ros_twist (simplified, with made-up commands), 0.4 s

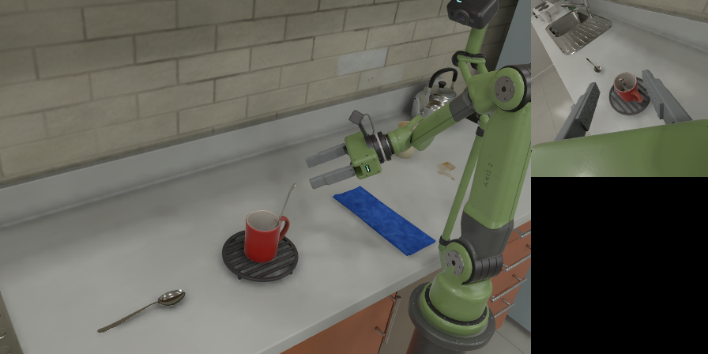R 323 -150 246, 87 19 -46, 21 -98 0, 72. Camera 299 806 846, 11 -83 -55, -98 -18 8

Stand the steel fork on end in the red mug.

twist: {linear: {x: -0.013, y: -0.002, z: 0.028}, angular: {x: 0.00, y: 0.00, z: 0.00}}
gripper: {position: 0.072}
